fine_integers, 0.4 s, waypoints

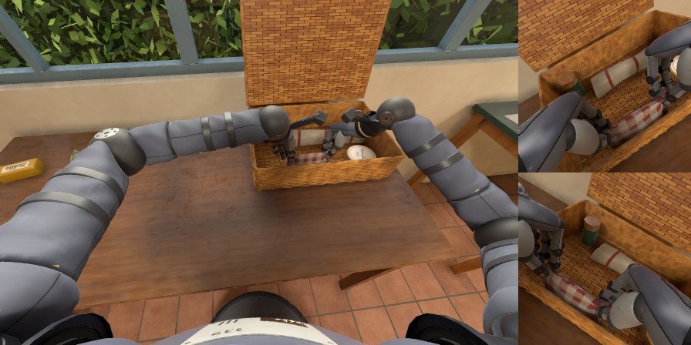R 566 -217 133, -18 25 -95, 96 25 -12, 0, tips 14 38 124, 21 51 126, 4 52 125, -12 46 121, -27 69 109. L 553 -103 132, -11 -29 -95, -99 3 11, 0, tips 14 -37 125, 21 -51 126, 4 -54 125, -12 -47 121, -27 -49 109. Base. Head 0 52. Camera 125 0 595, 62 0 -79, 0 -100 0
56576,-21701,13294,-17537,-22331,-1223,0,1404,3780,12438,2133,5098,12576,360,5248,12483,-1231,4648,12064,-2706,6869,10912,55341,-10314,13217,20012,-20245,1824,8,1383,-3742,12527,2123,-5102,12587,353,-5398,12537,-1202,-4729,12139,-2709,-4884,10945,0,0,0,10,9070

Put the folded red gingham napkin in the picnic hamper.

58623,-21514,11299,-17423,-22009,-569,0,1685,5530,11797,1976,3830,12040,404,4868,12313,-1233,4651,12068,-2700,6876,10913,57390,-10084,11284,19834,-19864,1188,0,1585,-4878,12199,2018,-4219,12291,372,-5242,12477,-1202,-4722,12139,-2702,-4881,10946,22,0,-5,8,9070
